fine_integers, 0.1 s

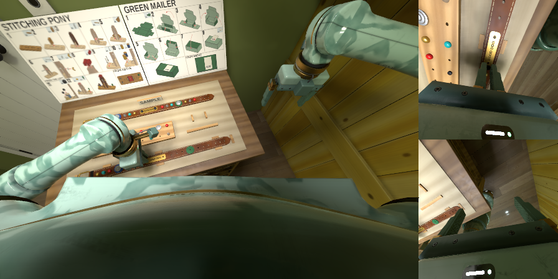R 409 -240 1028, -1 0 -100, 0 -100 0, 110. L 252 240 899, 0 0 -100, -96 -27 0, 9. Base. Camera 109 0 1398, 40 0 -91, 0 -100 0
40860,-23997,102815,-31396,12,173,11000,25219,24035,89913,-25040,18893,-14,939,0,0,0

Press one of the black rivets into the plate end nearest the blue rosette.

40859,-24013,102804,-31392,14,177,11000,25223,24061,89900,-25045,18898,4,0,3,12,2
